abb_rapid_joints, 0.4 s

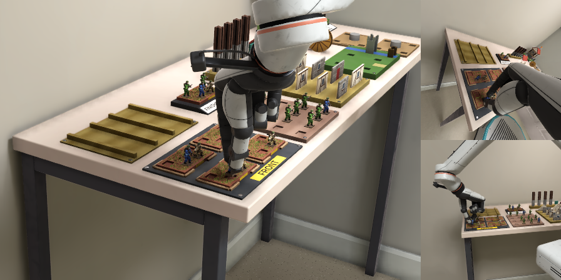R joints -42 37 89 -65 86 100, 587 281 45, 1 -5 -100, 44 -90 5, 0, tips 21 52 176, 23 80 179, 9 62 98, -14 58 87, -31 57 79. Torso joints 464. Camera 427 1264 501, 18 -90 -40, -98 -22 5
MoveAbsJ [-42.2,37.3,88.7,-65.1,86.2,100.0], vmax, fine, tool0;
g_MoveTo 0.0;
Set_thumb [21.4,51.6,176.4];
Set_index [22.9,79.5,178.6];
Set_middle [9.1,62.0,98.2];
Set_ring [-14.4,58.0,87.0];
Set_little [-30.7,57.1,78.8];
Set_torso [464.3];

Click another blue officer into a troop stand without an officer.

MoveAbsJ [-42.2,37.7,88.8,-65.0,85.7,100.5], vmax, fine, tool0;
Set_thumb [22.0,55.0,175.2];
Set_index [23.5,75.2,177.3];
Set_middle [9.0,62.0,98.4];
Set_ring [-14.6,58.3,86.6];
Set_little [-29.6,56.2,79.2];
